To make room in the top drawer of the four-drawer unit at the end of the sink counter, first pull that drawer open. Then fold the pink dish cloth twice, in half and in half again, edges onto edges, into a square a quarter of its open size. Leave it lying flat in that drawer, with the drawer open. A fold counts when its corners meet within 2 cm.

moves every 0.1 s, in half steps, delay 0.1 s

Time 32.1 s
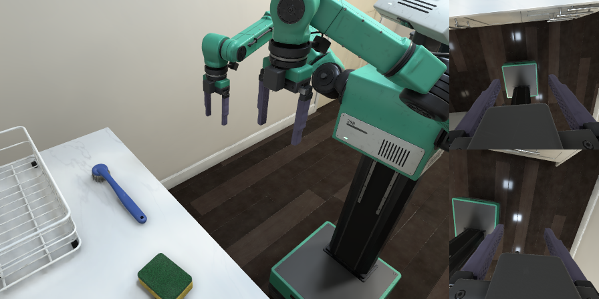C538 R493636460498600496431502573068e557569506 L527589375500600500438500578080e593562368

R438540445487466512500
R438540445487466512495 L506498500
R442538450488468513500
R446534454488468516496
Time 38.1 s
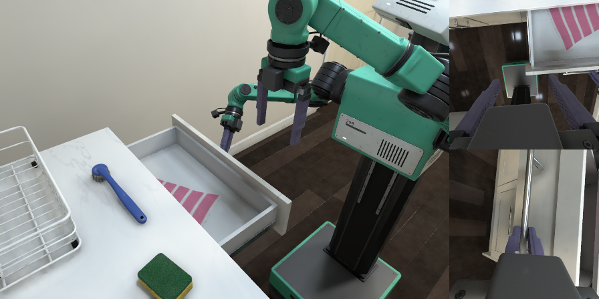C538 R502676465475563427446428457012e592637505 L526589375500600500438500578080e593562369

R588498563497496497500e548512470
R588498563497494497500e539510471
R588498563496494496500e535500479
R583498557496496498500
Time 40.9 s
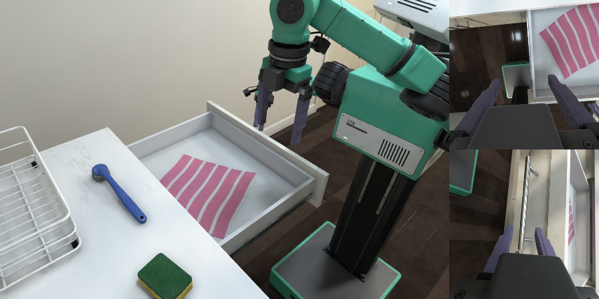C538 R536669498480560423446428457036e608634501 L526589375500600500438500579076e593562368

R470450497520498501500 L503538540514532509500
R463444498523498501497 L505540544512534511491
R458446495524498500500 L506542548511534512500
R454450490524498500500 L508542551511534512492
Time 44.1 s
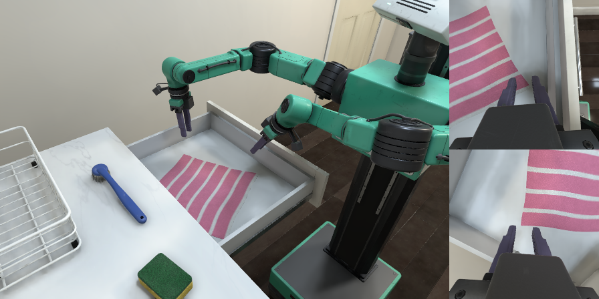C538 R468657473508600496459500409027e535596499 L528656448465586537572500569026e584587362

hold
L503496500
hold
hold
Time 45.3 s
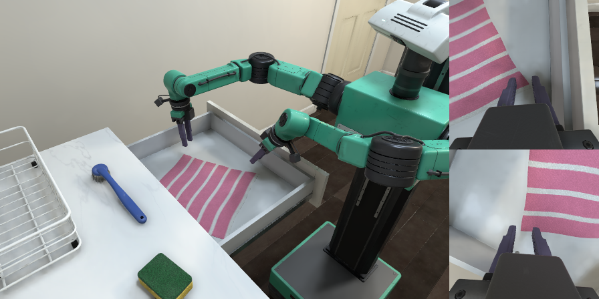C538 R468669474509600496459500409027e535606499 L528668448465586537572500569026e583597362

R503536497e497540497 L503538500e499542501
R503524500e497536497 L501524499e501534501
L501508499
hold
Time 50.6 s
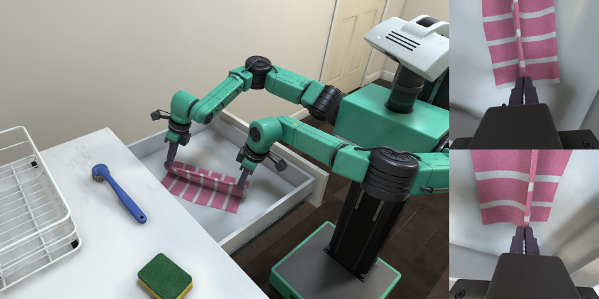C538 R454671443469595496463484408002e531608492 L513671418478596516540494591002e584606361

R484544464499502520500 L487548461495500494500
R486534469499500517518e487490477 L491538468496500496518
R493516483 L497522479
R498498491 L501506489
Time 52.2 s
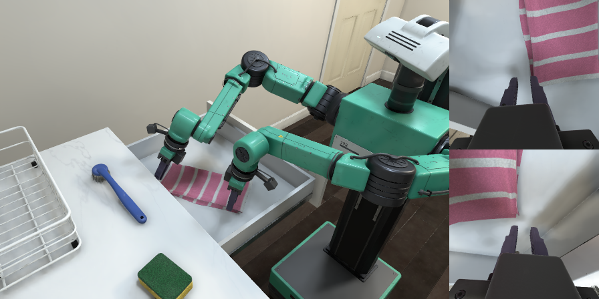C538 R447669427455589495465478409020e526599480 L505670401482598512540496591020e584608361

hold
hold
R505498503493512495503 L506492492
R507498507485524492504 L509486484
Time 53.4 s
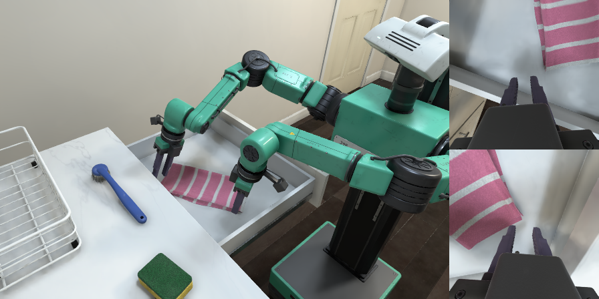C538 R448669430466594491428468438028e527599481 L509661389482598512540496591020e588602352

R509500508487530488500 L515482460
R508500509487532488500 L515484460
R508500509489532488500 L515486460
R508500509489530488503 L515488460
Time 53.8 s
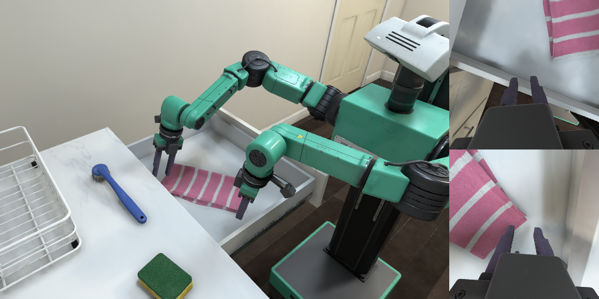C538 R450669432473596488413471459032e526600482 L511657380483598513540495591020e592601346

R508500509489530488500 L514490458
R506500510491532487500 L514492458
R508500512491532487500 L515494457e515496481
R506500510491530487504 L515496457501502499500e515496484
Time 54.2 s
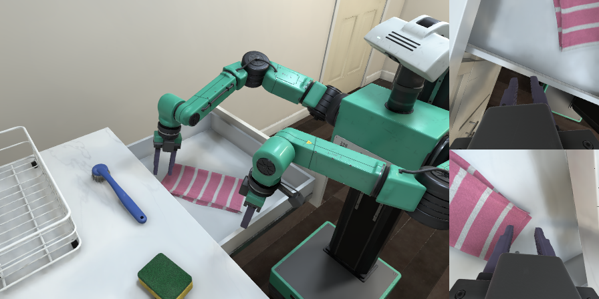C538 R450670434479597487404477483035e526600481 L514655372483598513540495591020e596601341

R508500512491530487500 L517496458
R508502512492532485500 L515496457
R506502513492532485500 L515496457
R505504514494532487500 L515496460
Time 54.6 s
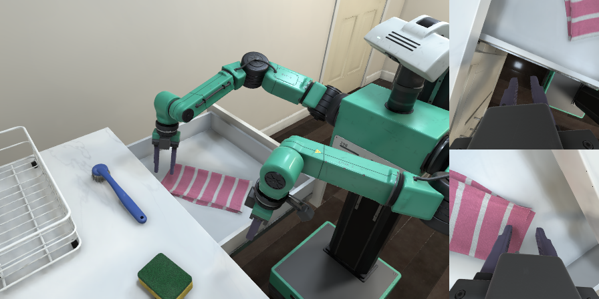C538 R451670436486598484401487507039e526600480 L517655362484598514541494591020e599601337

R505506517494532487500 L513496464
R503508519495532486503 L512498468
R502516520497528487500 L510498475
R502520517496522490500 L508498479
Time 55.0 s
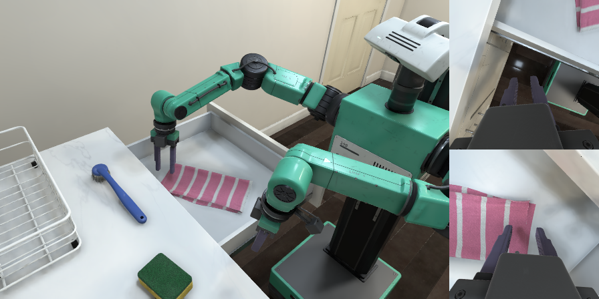C538 R452672440492598482405498531040e525601479 L519654355484598514541494591020e603601334

R504512510498514494500 L505498488
R503502503 L504498496
hold
hold
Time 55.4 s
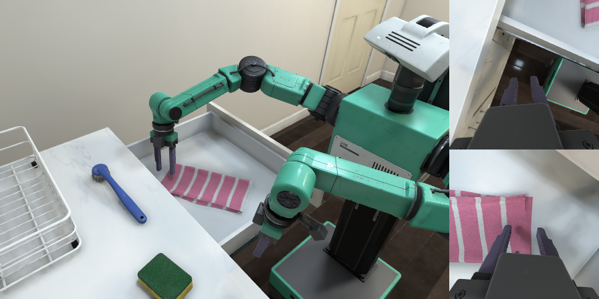C538 R451675442496598481409504541042e524602477 L520654352484598514541494591020e604602333

hold
hold
R503518497
R502536493
R500542494e491508478
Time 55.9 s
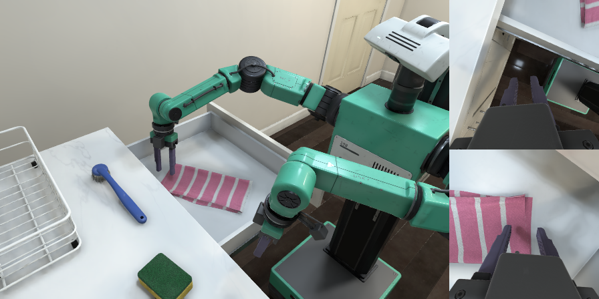C538 R451677442495598481409504541042e524603477 L520654352484598514541494591020e604602333

R502534496500500500490
R506518498
R510504499499500501482
R511502498
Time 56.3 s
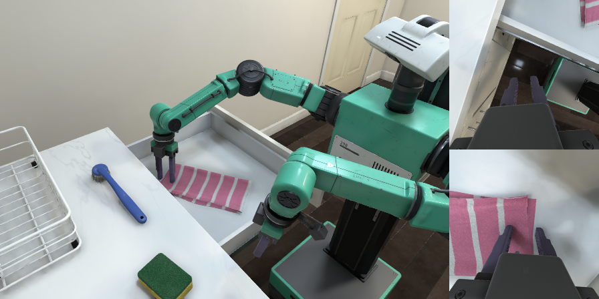C538 R451684441496598481409504541032e522604474 L520654352484598514541494591020e604602333

R510502499500500500490
R510502496501500499490
R510504496501500499493
R511504498500500500493
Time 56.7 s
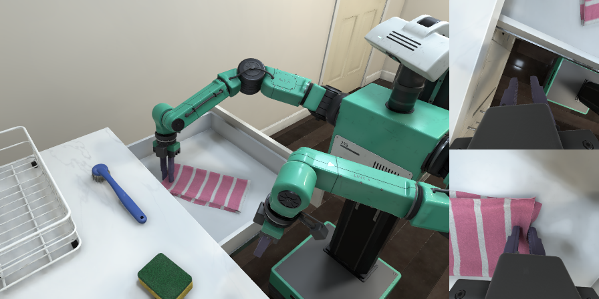C538 R453684440495598481409504541014e523604476 L520654352484598514541494591020e603602333

R511504498
R511504498
R513500497
R514486498
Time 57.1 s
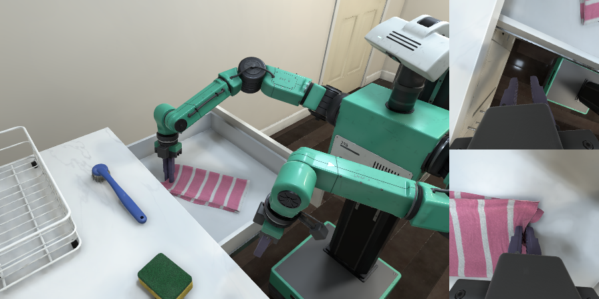C538 R454684440495598481409503541006e524603477 L520654352484598514541494591020e603602333

R516470497
R517456495500500500495
R517454495
R512468495
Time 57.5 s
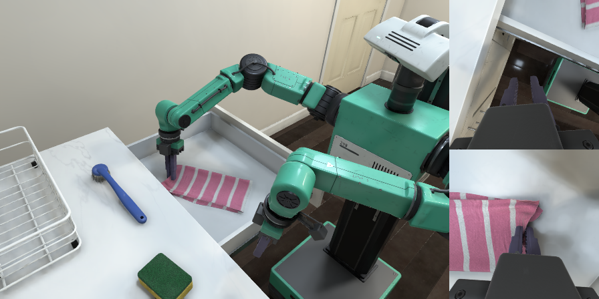C538 R457679439496598481409504541004e526601481 L520654352484598514541494591020e604602333

hold
hold
hold
hold
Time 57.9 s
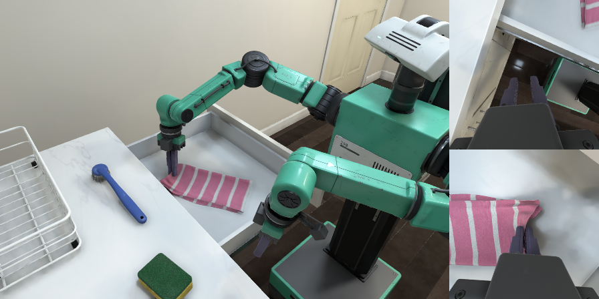C538 R458675438496598481409504541003e526600481 L520654352484598514541494591020e604602333

hold
R523480493502500506500
R544464483505500509500
R561456475505500509500
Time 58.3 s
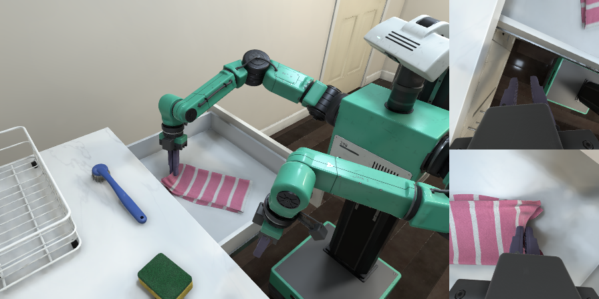C538 R460673437493598482409501541003e527600483 L519654352484598514541494591020e604602333

R571458472504500507500
R574460469504498504500
R577462469504498504500
R577464469504500504500e516498518
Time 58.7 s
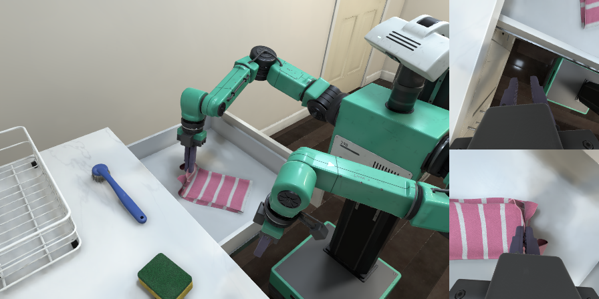C538 R474664431488598485409495540003e533600493 L520654352484598514541494591020e604602333

R577466469503500503500
R574466472504500502500
R564470475
R541482485501500501500
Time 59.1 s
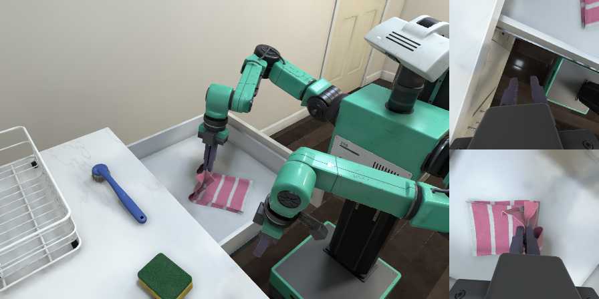C538 R490657424484598487409490540003e536600497 L520654352484598514541494591020e603602333

R516494497500500500500
hold
hold
hold
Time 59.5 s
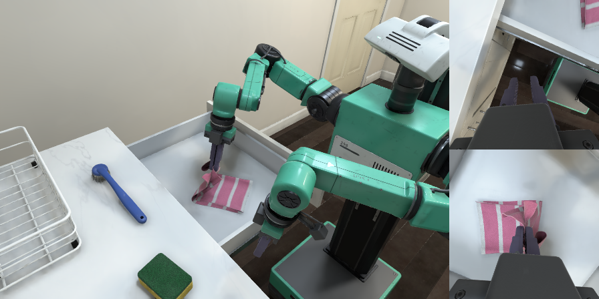C538 R493656423484598487409491540003e537599497 L520654352484598514541494591020e603602333

hold
hold
hold
R503498500
hold
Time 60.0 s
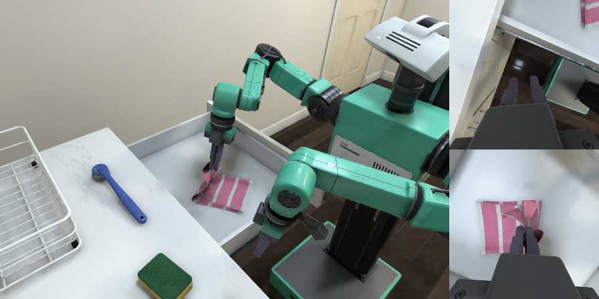C538 R493656423484598487409490540003e537599497 L520654352484598514541494591020e603602333

hold
hold
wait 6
R522520494507500499500
R542544490514500498500
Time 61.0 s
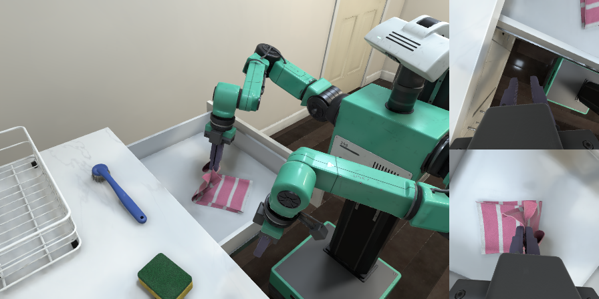C538 R493656423484598487409491540003e537599497 L520654352484598514541494591020e603602333

R552556486519500497500
R555558486519502497500
R555560486517502495500
R553560488517500495500
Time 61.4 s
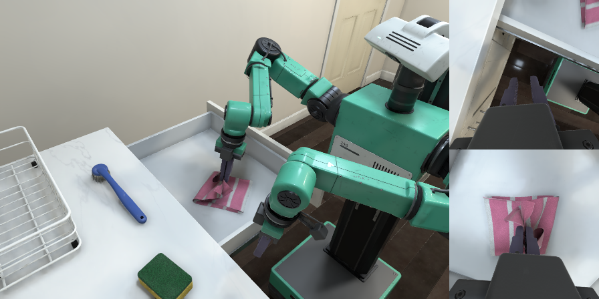C538 R502667421486599500409487540003e535591489 L520654352484598514541494591020e603602333

R546554489516500497500
R539544490511500498517
R526524493506500498500
hold
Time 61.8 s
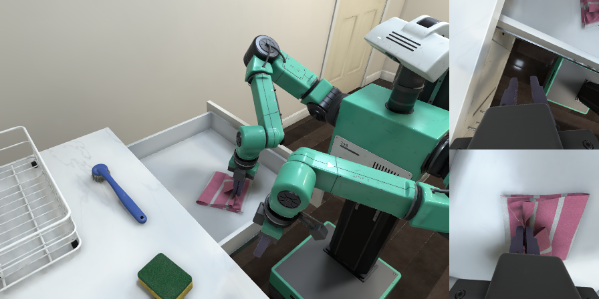C538 R512679418488599512409485538003e531587477 L520654352484598514541494591020e603602333

R507498499
R511498498
R520498493
R529496488
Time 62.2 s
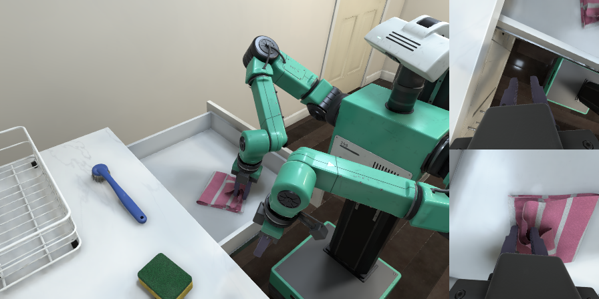C538 R514680418489599513409485538020e530586475 L520654352484598514541494591020e603602333

R536496484
R538498485
R525500492
hold
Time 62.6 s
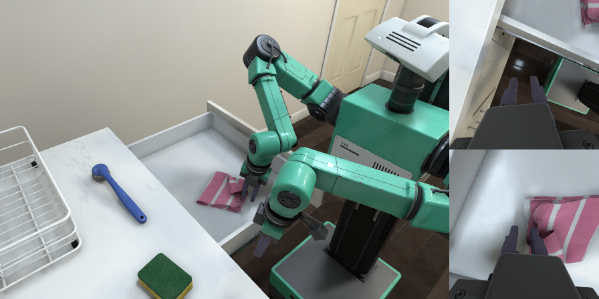C538 R520680415489599513409485538020e530584472 L520654352484598514541494591020e603602333

hold
hold
hold
hold
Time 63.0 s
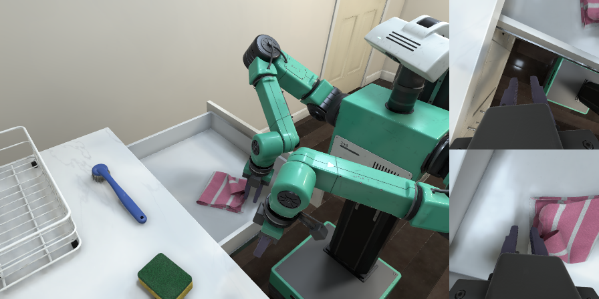C538 R521680414489599513409485538020e530584472 L520654352484598514541494591020e603602333

R500498500
hold
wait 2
R503466500
R500432503500500500503
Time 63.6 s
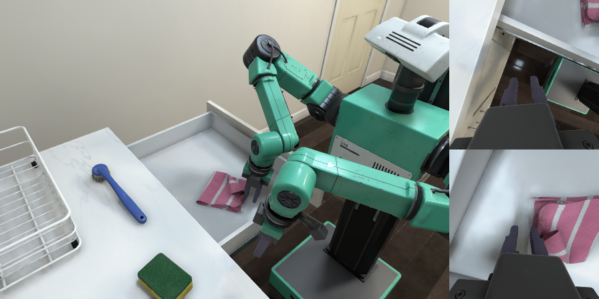C538 R521680414489599513409485538020e530584472 L520654352484598514541494591020e603602333

R488414513500500497500
R470414527500502494508
R451430541498502489500
R436450554498500486504
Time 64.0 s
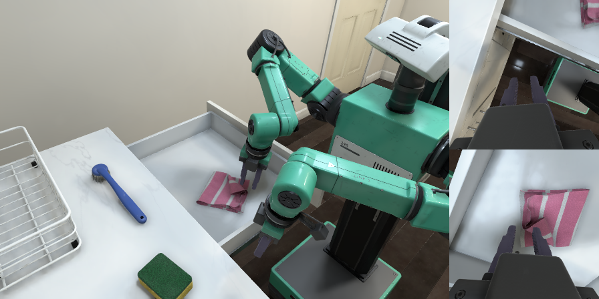C538 R518664417491599512409487539028e534583480 L520654352484598514541494591020e603602333

R434466556498500486500
R445476549498500489500
R470486529
R491494511
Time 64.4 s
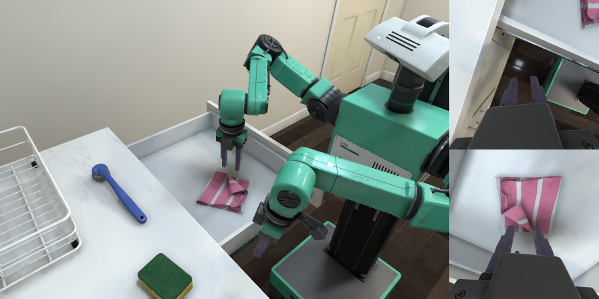C538 R505656427502600509408498539032e535590489 L519654352484598514541494591020e603602333

hold
hold
R495528488496500501487
R489560472491502502475
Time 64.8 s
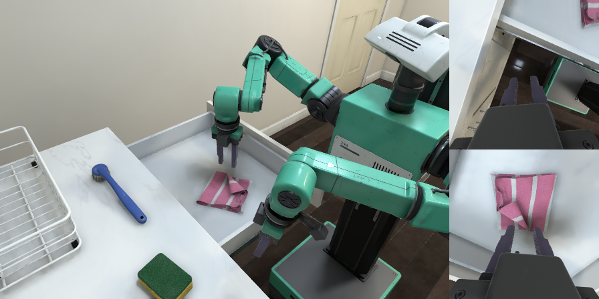C538 R503656428502600509408498539032e535590490 L520654352484598514541494591020e603602333

R488584465489502502500
R489592467487500503500
R496584480490500504500
R507568496
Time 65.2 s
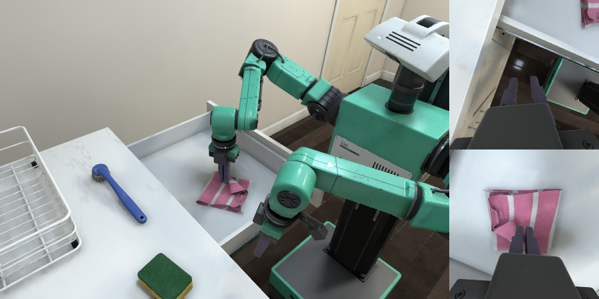C538 R501672422501600503408500540004e532593486 L520654352484598514541494591020e603602333

R521538511499500499500
R533510522500500494500
R540496526503500492500
R542492529505500490500
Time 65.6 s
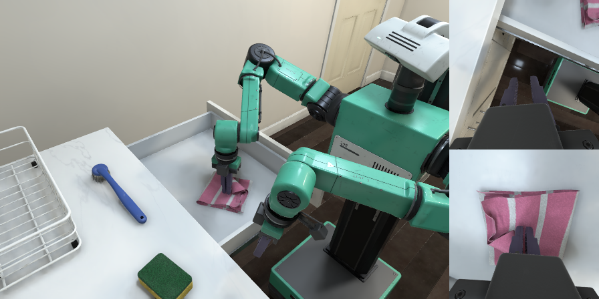C538 R504681424502600501408502540004e531596488 L520654352484598514541494591020e603602333

R542490529506500489500e508522525
R541490531506500489500
R539492529506500489500
R541494531508500488500
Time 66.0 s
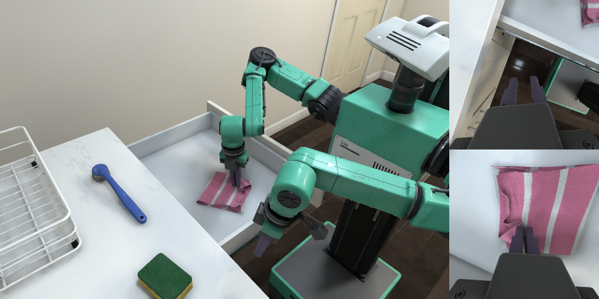C538 R512679430509599505409507540004e534602494 L520654352484598514541494591020e603602333

R542494532508500488500
R542496532508500488500
R541496531506500486500e510530515
R539496529506500486500e511494509
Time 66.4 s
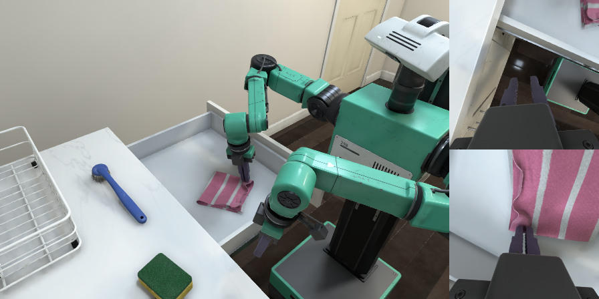C538 R520679436518598509409513540004e536610500 L520654352484598514541494591020e603602333

R527496521506500492500e507484505
hold
hold
hold
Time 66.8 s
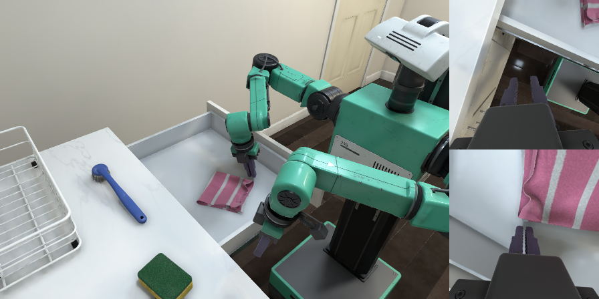C538 R525678440524596513410517541004e538609501 L520654352484598514541494591020e603602333

hold
hold
R504498502
hold
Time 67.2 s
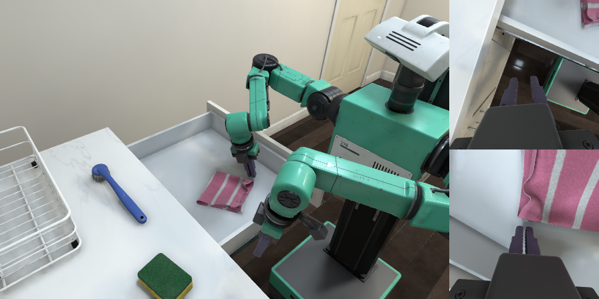C538 R525679440524596513410517541004e538609501 L520654352484598514541494591020e603602333

hold
R504470502500500500504
R500440500499500501518
R485426489495500507500e506470498
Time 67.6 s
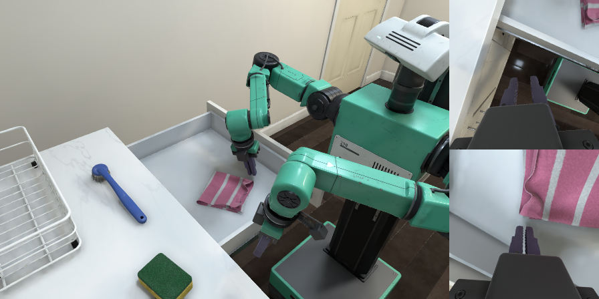C538 R525675440524596513410517541004e538607501 L520654352484598514541494591020e603602333

R469426477494500514538e501462489
R456432469492500515500e497458481
R450436464491500516522
R447438462490500519500
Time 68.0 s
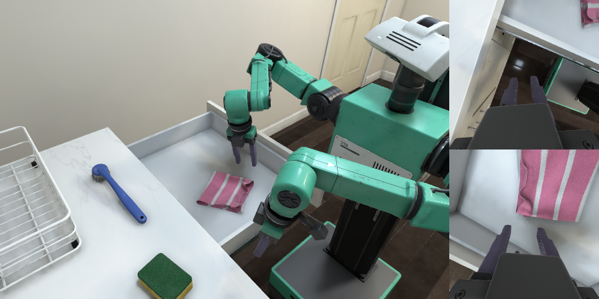C538 R518660435515599508409511540057e539599499 L520654352484598514541494591020e603602333

R450440462490500519515
R455446465489500518500
R465456472491500514500
R478474485495500510500
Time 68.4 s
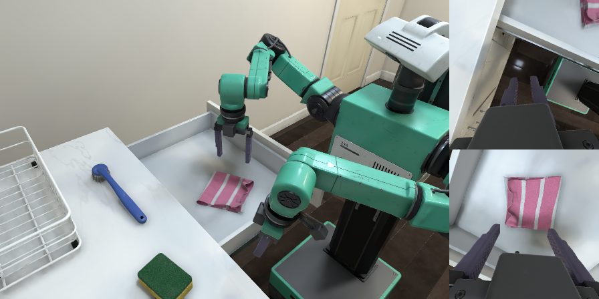C538 R507648427502600500408502540080e539590494 L520654352484598514541494591020e603602333

hold
hold
hold
hold
R511528498500500500478
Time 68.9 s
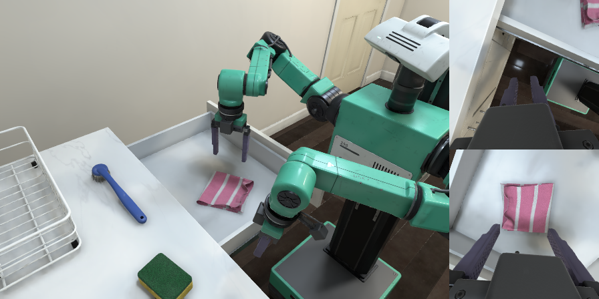C538 R505646426500600499408500540080e539588493 L520654352484598514541494591020e603602333

R517560495501500499460
R520582493501500499460
R523594493500500497460
R523598493499500499467
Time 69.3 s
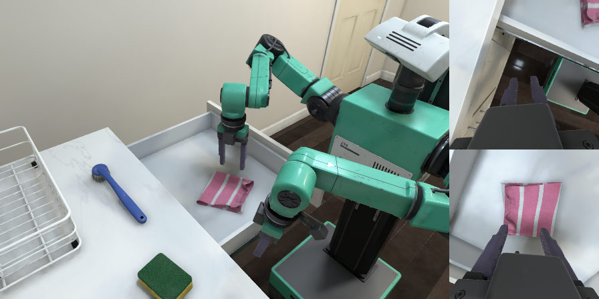C538 R507657425500600500408500540041e537591493 L520654352484598514541494591020e603602333

R523594493500500500478
R517578495
R513560497500500500500
R517532501500500497500
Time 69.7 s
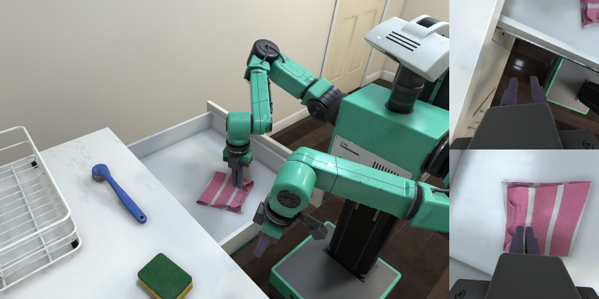C538 R511677423502600501408501540003e534594490 L520654352484598514541494591020e603602333

R527508506502500493500
R531496510502500490500
R529494514503500489500
R524496521502500490500
